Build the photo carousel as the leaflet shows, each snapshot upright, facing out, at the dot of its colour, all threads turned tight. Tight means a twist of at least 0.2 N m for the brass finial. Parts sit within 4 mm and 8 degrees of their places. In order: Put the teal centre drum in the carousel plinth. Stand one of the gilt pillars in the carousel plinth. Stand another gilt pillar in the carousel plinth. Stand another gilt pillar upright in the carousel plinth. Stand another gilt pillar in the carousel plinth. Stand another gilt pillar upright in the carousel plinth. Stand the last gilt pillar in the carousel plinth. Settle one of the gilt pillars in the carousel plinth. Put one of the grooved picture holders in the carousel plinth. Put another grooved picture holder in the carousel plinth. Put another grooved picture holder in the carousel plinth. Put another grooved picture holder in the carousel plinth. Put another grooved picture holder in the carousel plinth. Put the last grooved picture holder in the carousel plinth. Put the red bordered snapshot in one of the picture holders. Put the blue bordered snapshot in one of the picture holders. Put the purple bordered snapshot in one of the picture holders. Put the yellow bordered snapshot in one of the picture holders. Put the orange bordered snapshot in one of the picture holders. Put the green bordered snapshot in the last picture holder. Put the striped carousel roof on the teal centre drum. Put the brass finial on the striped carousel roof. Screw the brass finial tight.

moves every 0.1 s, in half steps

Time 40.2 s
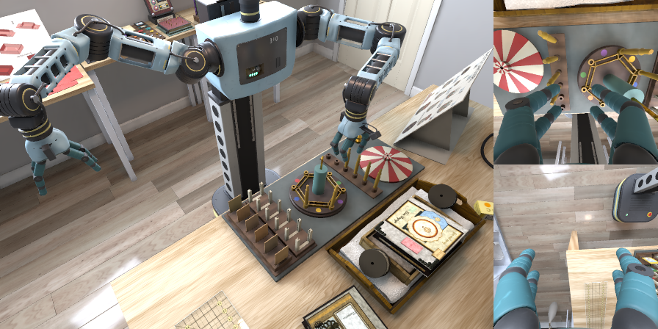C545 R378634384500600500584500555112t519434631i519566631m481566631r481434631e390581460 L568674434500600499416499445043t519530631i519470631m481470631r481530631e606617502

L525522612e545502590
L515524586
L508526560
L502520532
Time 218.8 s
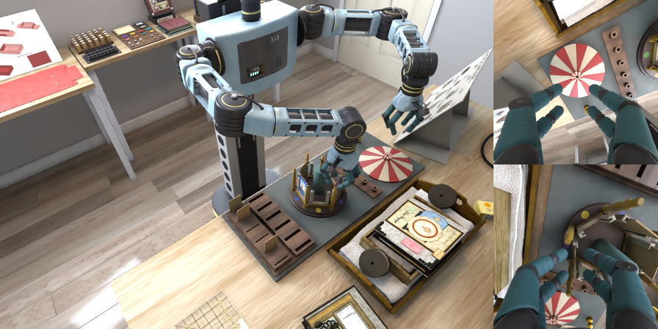C545 R557683413500600500419500559021t519481631i519519631m481519631r481481631e481616413 L613669454500600500401500483036t519526631i519474631m481474631r481526631e616616531

R492398500e493446496
R474394497500504500500
R453404496500508500500
R423432495500514500500
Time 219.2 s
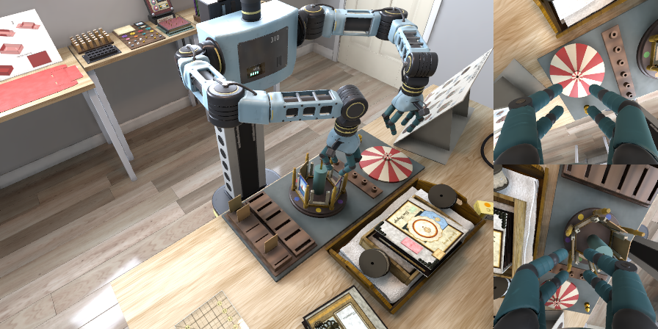C545 R554667413500600500420500561021t519481631i519519631m481519631r481481631e477607411 L613669454500600500401500483036t519526631i519474631m481474631r481526631e616616531

R399460491500516500500
R383496489502520500500
R375520489501520502500
R371538490501522502500
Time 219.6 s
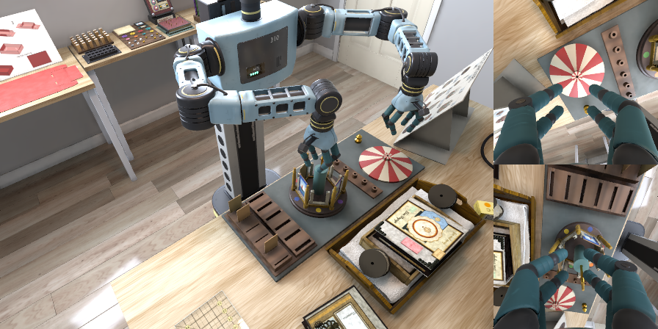C545 R537663411501600499427501569021t519481631i519519631m481519631r481481631e459605406 L613669454500600500401500483036t519526631i519474631m481474631r481526631e616616531

R369544489501522502500
R369548489501522502500
R368548491501522502500
R368548491501518502500
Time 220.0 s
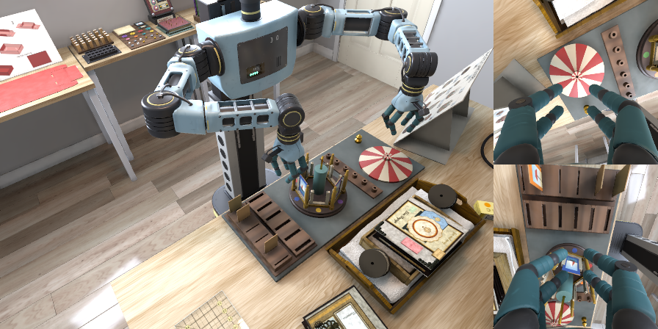C545 R515671409501600499436501577021t519481631i519519631m481519631r481481631e438609406 L613669454500600500401500483036t519526631i519474631m481474631r481526631e616616531

R368548491501514502500
R369548489501508502500
R369548489
R374544491
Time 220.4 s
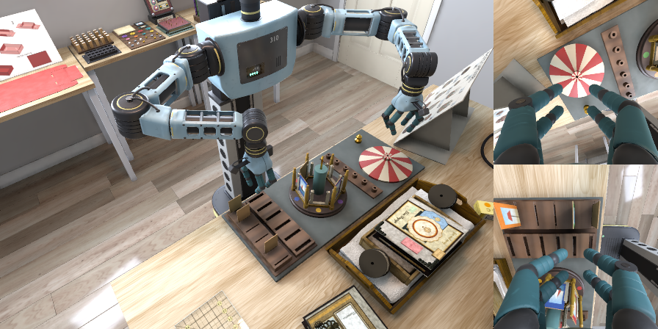C545 R493679407501600500441500581021t519481631i519519631m481519631r481481631e417612413 L613669454500600500401500483036t519526631i519474631m481474631r481526631e616616531

R386542494
R414538497
R445534498
R471524499
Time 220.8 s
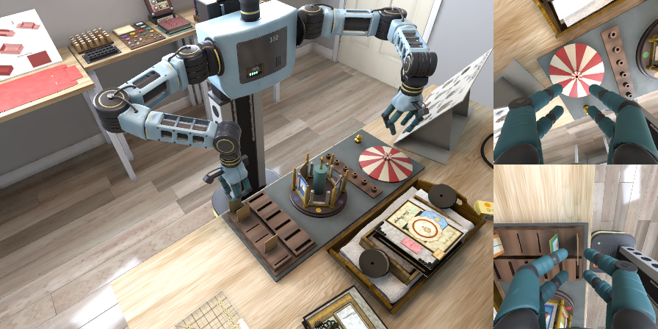C545 R477686406500600500441500581021t519481631i519519631m481519631r481481631e404615422 L612669454500600500401500483036t519526631i519474631m481474631r481526631e616616531

hold
hold
hold
hold
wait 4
